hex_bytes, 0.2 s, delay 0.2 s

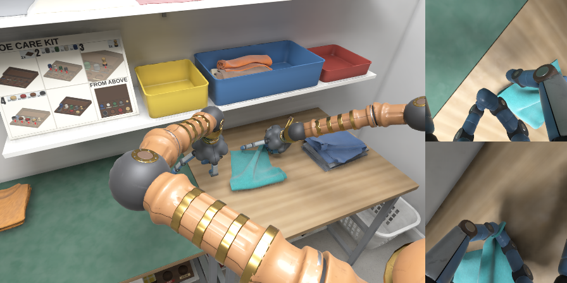R 278 885 1067, -27 73 63, 23 68 -69, 0, tips 0 -7 177, 139 0 161, 0 12 178, -138 0 161. L -10 763 783, -3 96 26, -31 -26 92, 48, tips 0 38 179, 140 0 161, -1 -30 179, 23 0 138. Base. Camera 920, 0 64 77, 100 -1 0

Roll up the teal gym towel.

800800800800800800E528007C37F48008008007FF8127FE800800800800800800800800800C19800800800800800800800800800800800800800800800
